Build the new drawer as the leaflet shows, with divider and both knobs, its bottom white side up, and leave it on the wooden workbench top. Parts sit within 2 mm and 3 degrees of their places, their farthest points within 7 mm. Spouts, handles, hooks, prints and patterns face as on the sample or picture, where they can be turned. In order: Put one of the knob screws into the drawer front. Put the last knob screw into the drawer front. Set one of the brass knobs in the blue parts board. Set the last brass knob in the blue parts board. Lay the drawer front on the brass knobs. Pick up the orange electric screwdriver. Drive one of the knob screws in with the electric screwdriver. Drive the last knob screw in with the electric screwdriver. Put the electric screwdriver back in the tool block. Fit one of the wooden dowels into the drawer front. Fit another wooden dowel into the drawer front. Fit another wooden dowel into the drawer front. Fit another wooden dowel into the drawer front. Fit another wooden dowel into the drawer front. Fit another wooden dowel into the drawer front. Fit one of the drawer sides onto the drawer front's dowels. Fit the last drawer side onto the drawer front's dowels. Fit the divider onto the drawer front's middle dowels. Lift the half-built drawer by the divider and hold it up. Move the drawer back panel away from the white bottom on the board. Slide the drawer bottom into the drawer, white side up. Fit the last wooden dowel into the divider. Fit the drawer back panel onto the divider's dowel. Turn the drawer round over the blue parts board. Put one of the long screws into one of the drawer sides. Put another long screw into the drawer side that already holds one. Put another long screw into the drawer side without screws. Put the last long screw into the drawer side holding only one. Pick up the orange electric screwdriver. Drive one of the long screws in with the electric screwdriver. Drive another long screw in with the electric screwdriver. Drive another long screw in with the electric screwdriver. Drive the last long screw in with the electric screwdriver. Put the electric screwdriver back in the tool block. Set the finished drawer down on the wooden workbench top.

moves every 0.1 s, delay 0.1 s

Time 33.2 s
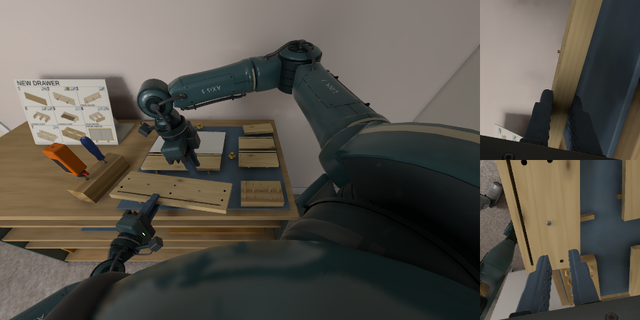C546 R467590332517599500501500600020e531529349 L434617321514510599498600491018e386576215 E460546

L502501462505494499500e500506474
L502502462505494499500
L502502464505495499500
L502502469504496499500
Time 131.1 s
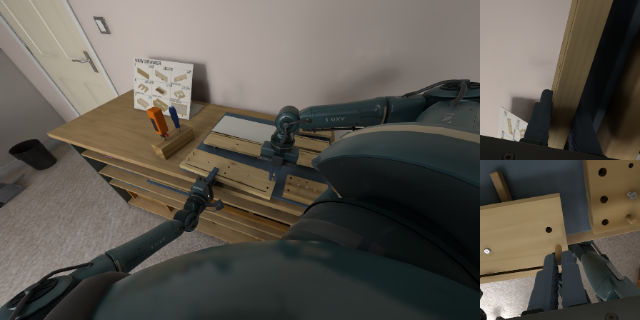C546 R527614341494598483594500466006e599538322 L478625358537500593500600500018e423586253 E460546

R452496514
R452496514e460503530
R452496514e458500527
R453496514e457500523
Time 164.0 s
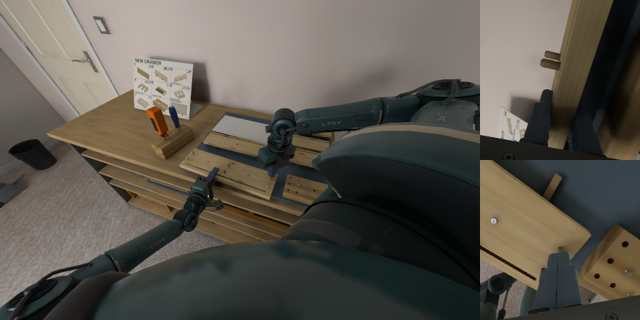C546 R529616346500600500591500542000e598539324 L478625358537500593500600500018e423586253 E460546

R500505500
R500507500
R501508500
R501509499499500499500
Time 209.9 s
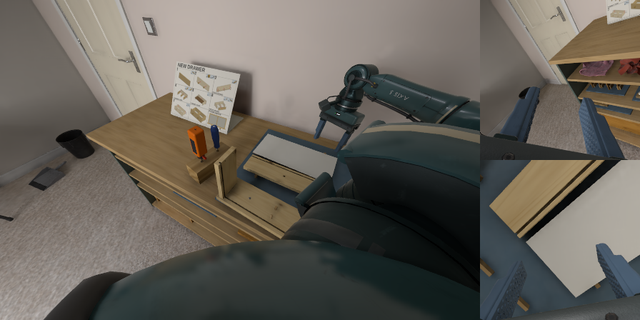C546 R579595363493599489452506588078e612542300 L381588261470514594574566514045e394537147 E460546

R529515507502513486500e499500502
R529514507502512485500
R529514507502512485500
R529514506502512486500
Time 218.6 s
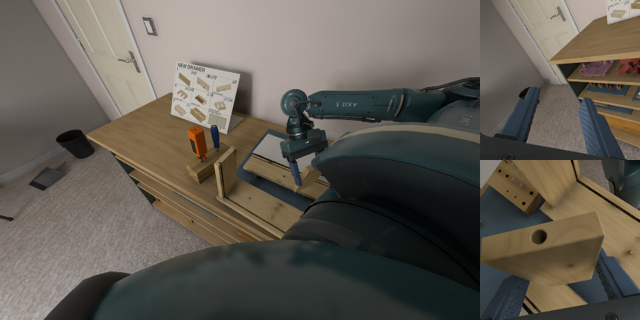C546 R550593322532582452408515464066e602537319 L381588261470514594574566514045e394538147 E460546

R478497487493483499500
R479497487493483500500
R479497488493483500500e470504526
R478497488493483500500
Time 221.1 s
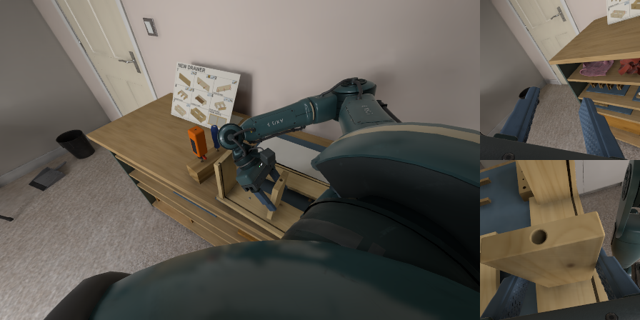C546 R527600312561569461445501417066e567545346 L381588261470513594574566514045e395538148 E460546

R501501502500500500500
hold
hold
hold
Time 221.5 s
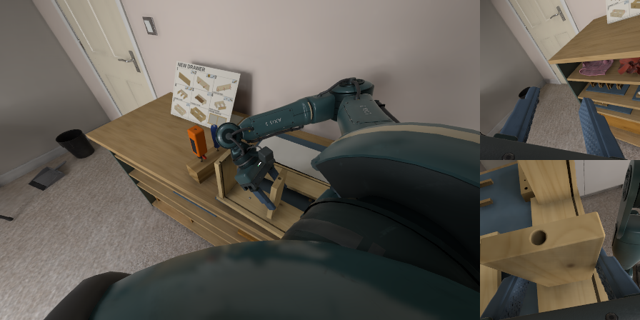C546 R527599312561568460445501417066e566545345 L381588261470514594574566514045e395538147 E460546

hold
R500501500
hold
hold
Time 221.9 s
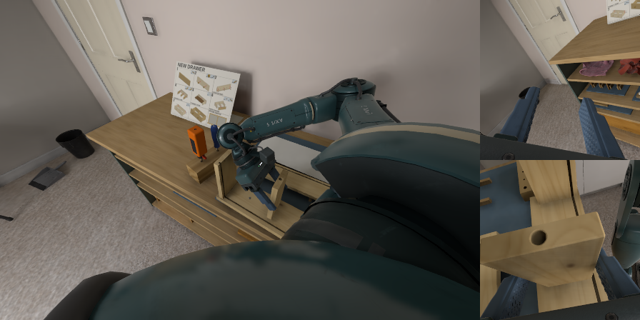C546 R527600312561569460444501417066e566545345 L381588261470514594574566514045e395538147 E460546

L500501500
R501498500500500501500
R502494498502500503500
R502493497502501503500
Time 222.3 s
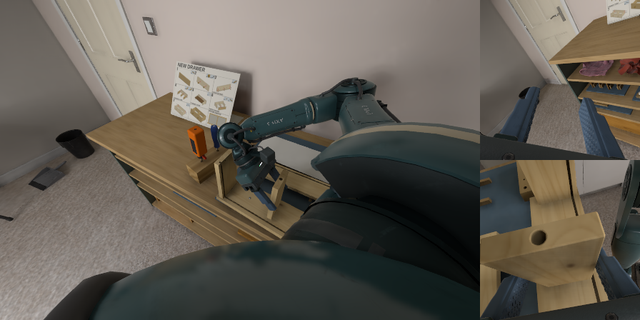C546 R527599312560570461444501417066e566545345 L381588261470514594574566514045e395538147 E460546

hold
R500499500500500500500
hold
hold
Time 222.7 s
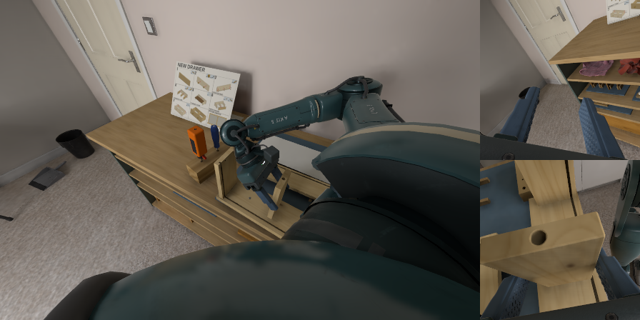C546 R528598311558571462444501417066e569544344 L381588261470514594574566514045e395538147 E460546

R502499498
R505498497
hold
R501499499
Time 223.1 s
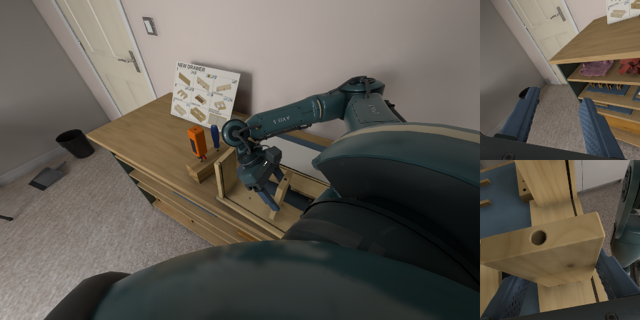C546 R529597310558571462444501417066e569544344 L381588261470514594574566514045e395538147 E460546

hold
hold
R498502502
R497504503
hold
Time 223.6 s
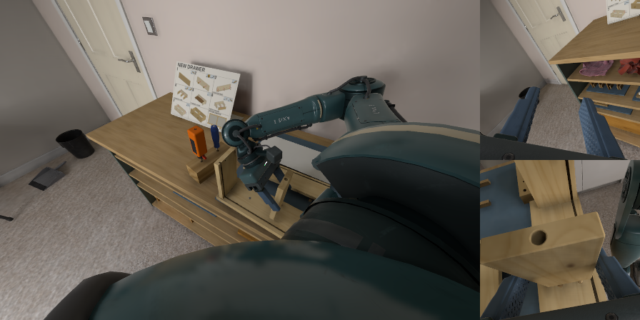C546 R529597311558572462444501417066e569544344 L381588261470514594574566514045e395538147 E460546

R499501500
hold
hold
R500503501500500501500
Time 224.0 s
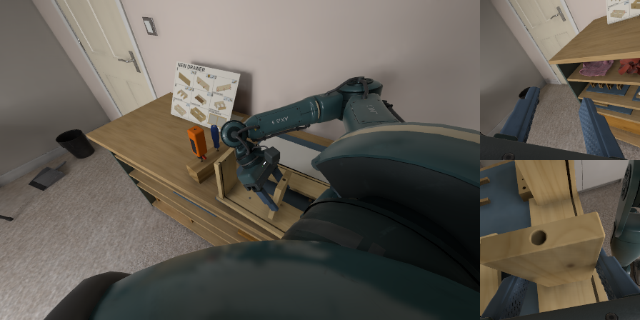C546 R528598311559571462444501417066e569545344 L381588261470514594574566514045e395538147 E460546

R500506501
R500506500
R500506500
R500507500
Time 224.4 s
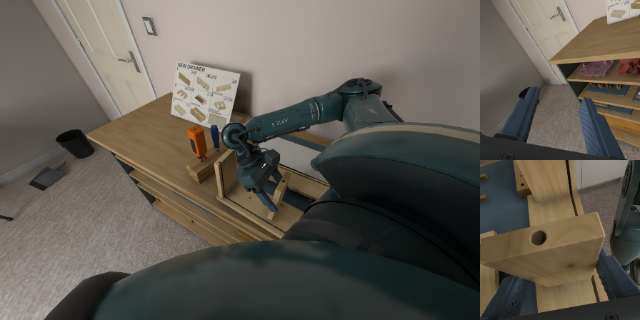C546 R528600311558572462444501417066e569545344 L381588261470514594574566514045e395538147 E460546

R500508500
R500509500
R500511500
R500513500
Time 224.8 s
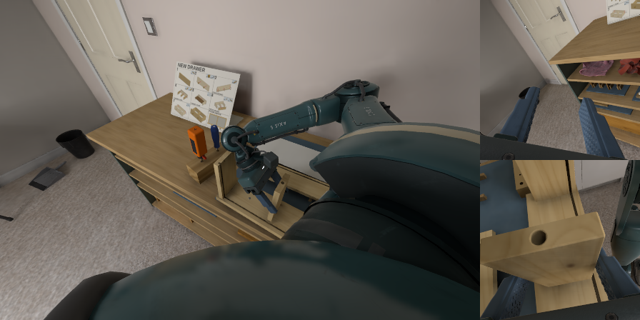C546 R528602311559571461444501417066e568546344 L381588261470514594574566514045e395538147 E460546

R500514501
R500515501
R500516501
R500515500
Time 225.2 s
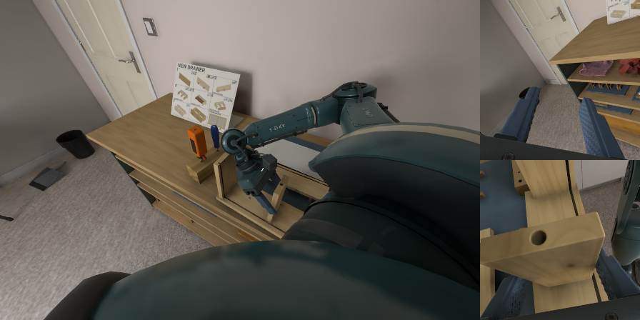C546 R528604312559571461444501417066e568547345 L381588261470514594574566514045e394538148 E460546

hold
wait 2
R500516501
R500519501
R500501502500500500500 L500500502
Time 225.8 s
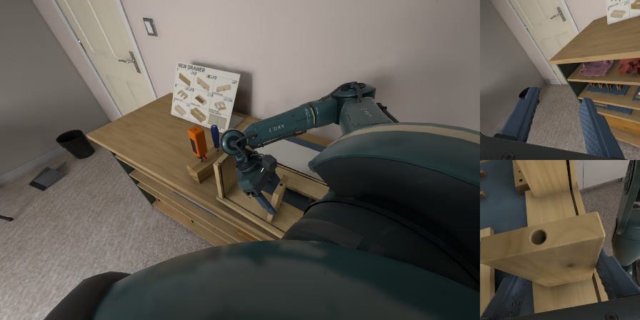C546 R528604312559571462445501417066e567547345 L381588261470513594574566514045e394538148 E460546

hold
hold
hold
L500500500
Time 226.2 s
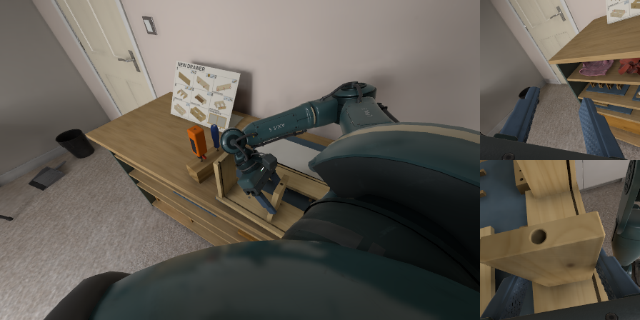C546 R528604312559571462445501417066e568547344 L381588261470514594574566514045e395538147 E460546

hold
E510499
E535496
E567492
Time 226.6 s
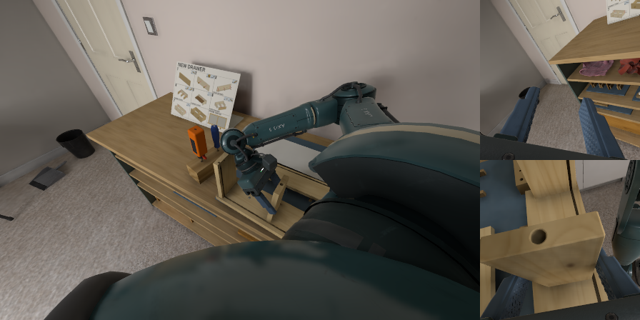C546 R528604311559571461444501417066e568547344 L381588262471514595574566513045e394538148 E461546

E596489
E608488
E601489
E574492
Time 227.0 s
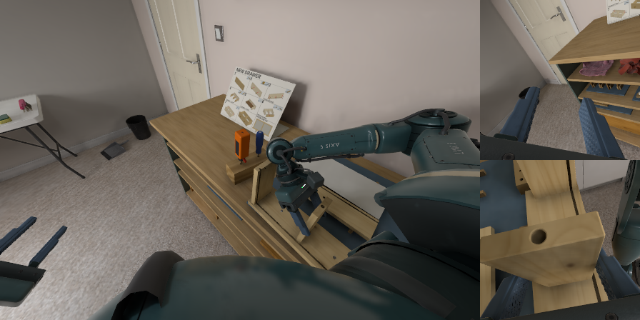C544 R553605297542571444420501441066e602548314 L398589299504514599574566488045e372538188 E480544

hold
hold
hold
hold
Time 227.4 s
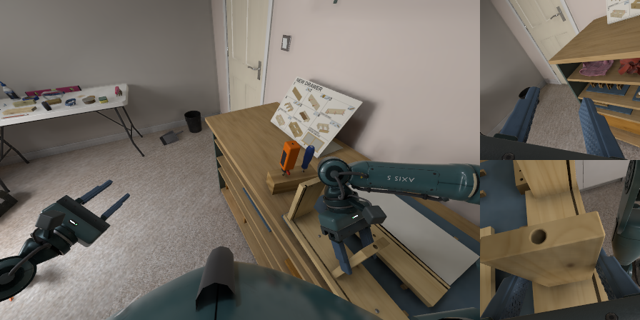C542 R568606281527571435407501463066e619549285 L418589322529514595569566469045e365539221 E495542

hold
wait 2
R501493500499500500500
R501484500
R499475501499501500500e502486500
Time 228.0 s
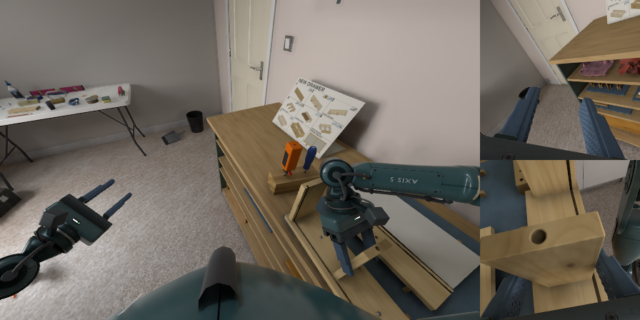C542 R568605280527571435407501463066e620548284 L419589323530514595568566469045e365539221 E495542

R497473503500502500500e500483502
R493473508500507498500e500486503
R490477513499511497500e497490506
R487481517500515496500
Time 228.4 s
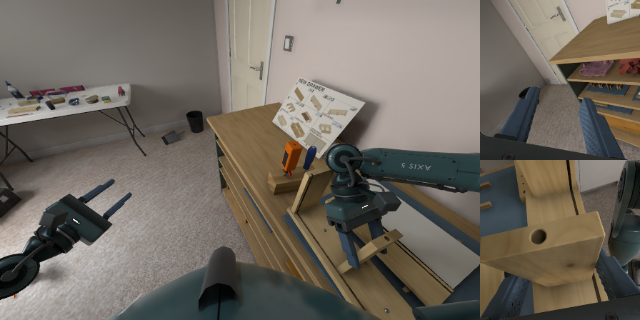C542 R567594282523570433405501468066e620543285 L419589323529514595568566469045e365539221 E495542

R485483519500516495500
R484484520500517495500
R484484520500517495500
R485485520500517494500
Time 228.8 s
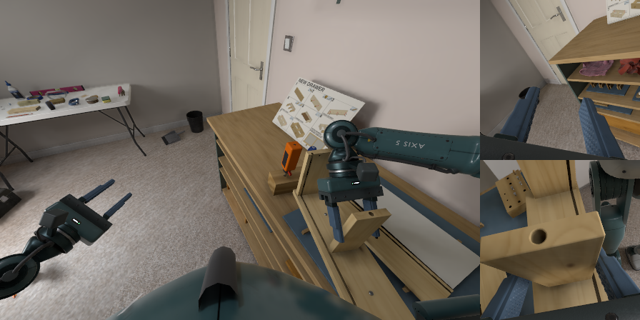C542 R561587290511569428401508493066e617540288 L419590323529514595568566469045e365539221 E495542

R485486520500517494500
R483486519498519495500
R483487519496519495500
R484489519497518495500
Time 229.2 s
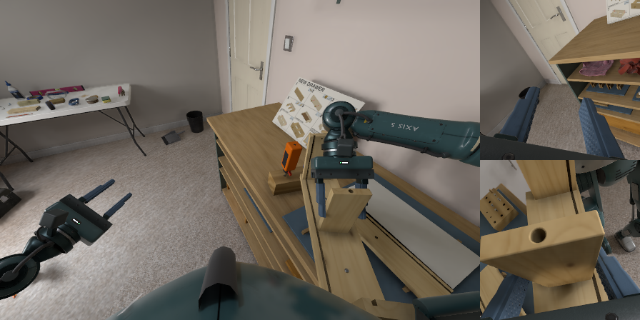C542 R554582298497570428403515519066e615539291 L419590323529514595568566469045e365539221 E495542

R485491519498517495500
R485491520498517495500e493494507
R485492520498517495500e493494507
R484492520497517495500e494496506
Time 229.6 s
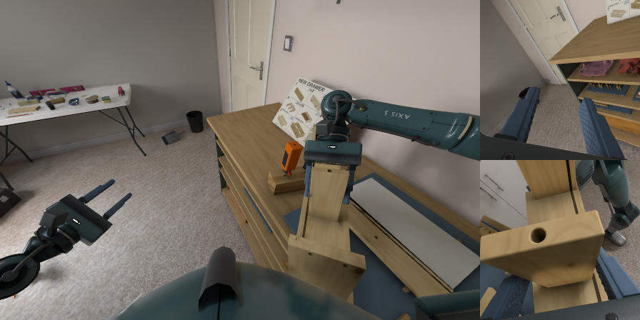C542 R548578307482567428413523543066e612537295 L419590323529514595568566469045e365539221 E495542

R484492519497517496500e493498507
R484493519497517496500e494496506 Le500502498
R484494519496517496500e494496505
R484492519496517497500
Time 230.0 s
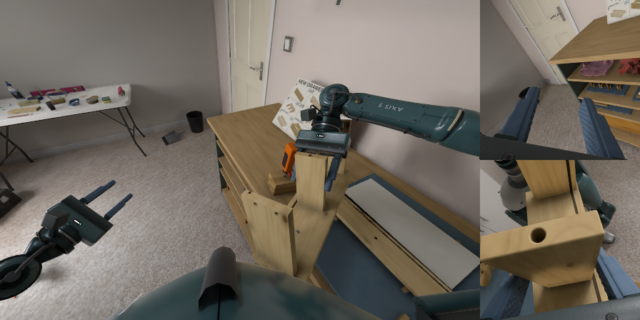C542 R541576316467566433429530564066e609536297 L419590323529514595568566469045e365539222 E495542

R485492520496517497500
R485493520495517497500
R484493519495518497500
R484493519495518497500
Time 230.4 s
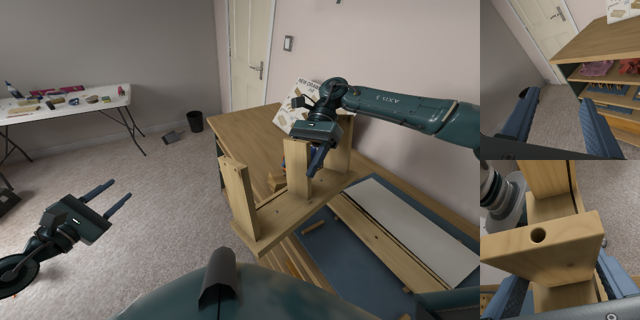C542 R534573324453564439450537578066e607535299 L419589323529514595568566469045e365539221 E495542

R485493519495517498500
R484494519495517499500
R484494520494517499500
R484493519494517499500
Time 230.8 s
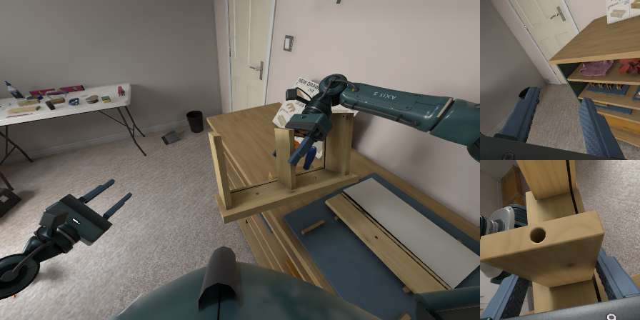C542 R527571333440562450474544586066e606535300 L419590323529514595568566469045e365539221 E495542

R484493519494517499500 L501500500
R485494519495517500500 L506498502497500499500
R485494519495517500500 L512495505494500499500
R487494516495515500500 L518491507492500498500
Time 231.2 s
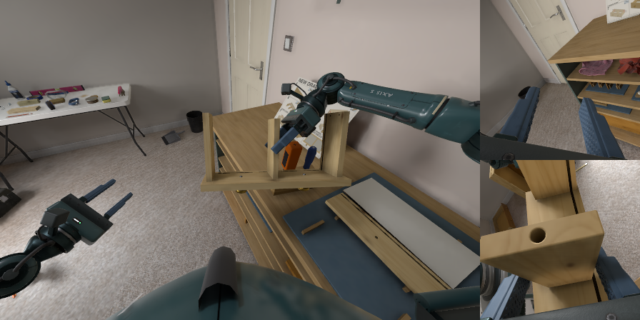C542 R520569342429560463498551586066e604534301 L420589323529515594569565468045e365539222 E495542

R489494514495512500500 L523490508489500497500
R491496512496510501500 L525490509488501497500
R494496509497508501500 L526490509488501497500
R496497505497505500500 L525490509489500497500
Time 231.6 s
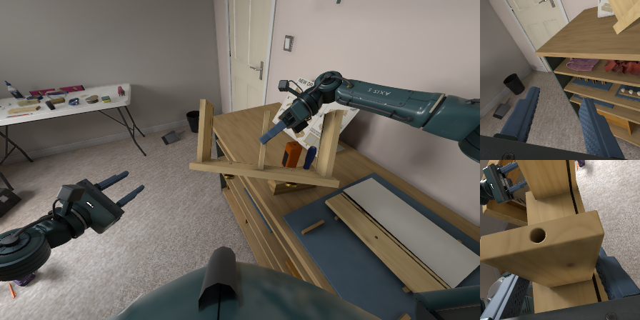C542 R515568349422558475516555582066e603534302 L429585327530528591571557459045e364540226 E495542

R497497503498503500500 L526489509488500497500
L531488511485500496500
R500498500499500501500 L536487512483499496500
R501498500498500501500 L540485511482498496500
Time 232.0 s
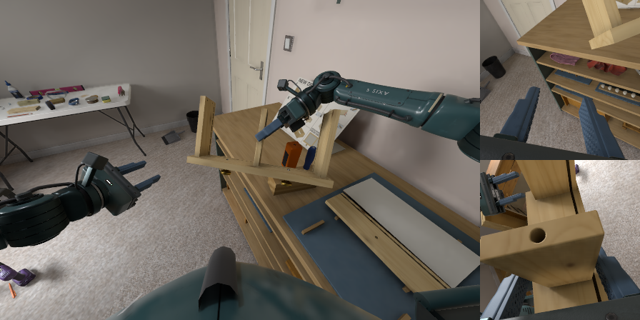C542 R514568350421558479521557580066e603533302 L441581332532543584573545449045e365543240 E495542

L542485510483497496500e518490563
R501497499499500501500 L544485509483496496500
L545485506485495496500
L547485501488494495500
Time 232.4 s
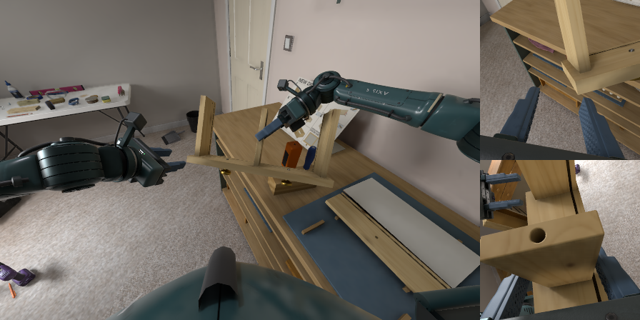C542 R514567350421558478520558579066e603534302 L459574337531562572578527443045e373539266 E495542

L549487497491492494500
L549489492496490493500
L549491488500489492500e545493541
L548493484503489491500
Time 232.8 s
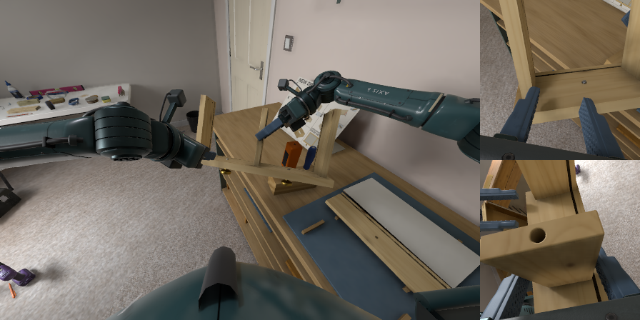C542 R514567350421557478520557579066e603533302 L480568336528568567586513450045e389535288 E495542

L547494483504488491500
R500499500 L544495483504489492500
L539495485504490493500
R500498499 L529496488503492495500
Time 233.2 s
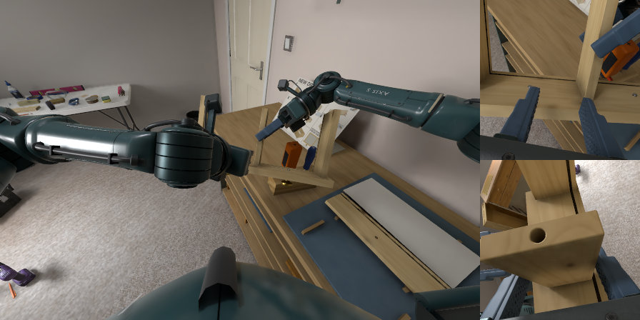C542 R514568350421557478520557579066e603534302 L500565329524561575594504466045e413535303 E495542

L517497493502495496500
L507499496
L502500499
hold
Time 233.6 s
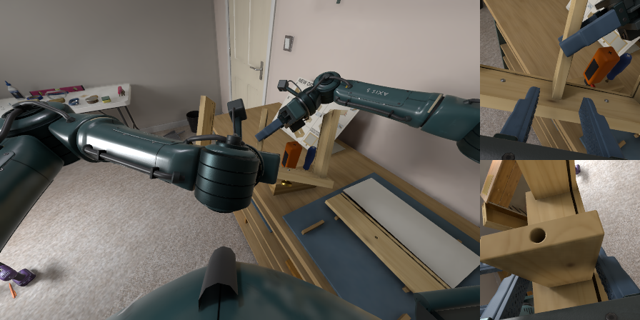C542 R514568350421557478520557579066e603534302 L508564325521557579597500474045e425535307 E495542

hold
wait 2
R500497499 L499500499
hold
hold
